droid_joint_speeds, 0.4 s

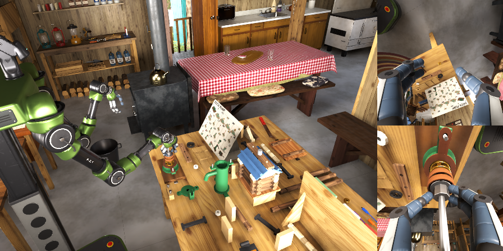R joints -15 22 81 6 -58 -155, 658 -5 158, 1 38 -92, -100 5 0, 29, tips 0 -23 145, 12 24 146, -12 23 147. L joints 18 13 134 -13 -96 -157, 520 372 374, 29 0 -96, 69 69 21, 62, tips 0 40 145, 12 -39 146, -12 -39 147. Torso joints 719. Base. Camera 77 -1214 1190, 44 72 -54, 83 -56 -7

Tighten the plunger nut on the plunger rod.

[-0.35, -0.07, 0.10, -1.44, -0.54, 2.08, 0.92, 0.000, 0.023, -0.007, 0.000, -0.016, -0.004, 0.000, -0.018, -0.006, 0.00, 0.00, 0.00, 0.00, 0.00, 0.00, 0.50, 0.000, 0.000, 0.000, 0.000, 0.000, 0.000, 0.000, 0.000, 0.000, 0.000, 0.000, 0.000, 0.000]
